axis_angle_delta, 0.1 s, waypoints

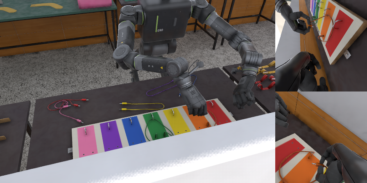R 708 -86 86, 1 16 -99, 97 22 5, 0, tips 18 35 106, 19 56 108, 6 44 66, -10 41 59, -21 40 54. L 739 140 83, 69 14 -71, -21 98 -1, 13, tips 17 -27 107, 17 -67 108, 6 -43 74, -10 -41 66, -21 -39 60. Base. Camera 1252 -490 748, -74 19 -65, 26 96 -1

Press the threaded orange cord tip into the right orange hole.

right position: 0.2 -0.4 0.4; rotation: -0.57 -0.21 0.80 6.0; gripper: 0.0; thumb: 0.0 0.2 -0.1; index: 0.0 -0.3 -0.2; middle: 0.0 0.0 0.0; ring: 0.1 -0.1 0.0; little: 0.1 0.0 0.0
left position: 0.0 0.0 0.0; gripper: 1.3; thumb: 0.0 -0.1 0.0; index: 0.0 0.0 0.0; middle: 0.0 0.0 0.0; ring: 0.0 0.0 -0.1; little: -0.1 0.0 -0.1
base: 0.0 0.1 0.0
